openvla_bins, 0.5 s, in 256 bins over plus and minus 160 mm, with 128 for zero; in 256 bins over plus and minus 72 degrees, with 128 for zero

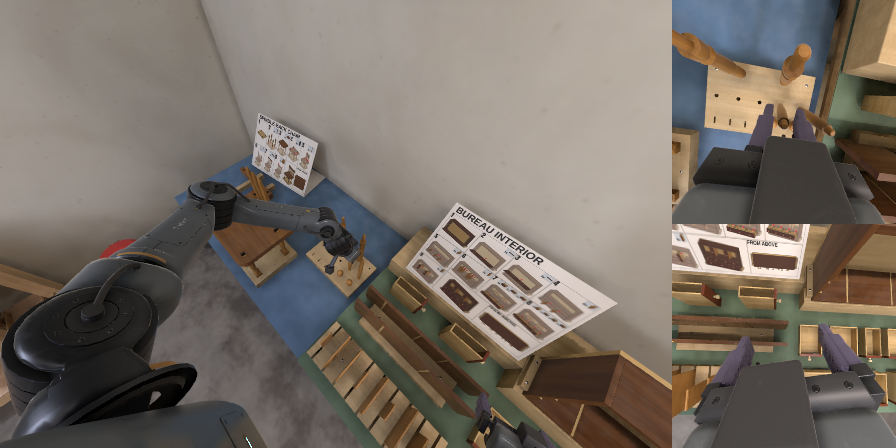R 352 396 471, 45 11 89, 81 38 -45, 94. L 60 113 894, 27 28 92, 70 60 -39, 30. Base. Head 46 57. Camera 997, 0 -54 -84

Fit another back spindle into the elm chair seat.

128 128 128 128 128 128 255 128 128 128 128 128 128 0 128 128 128 128 128
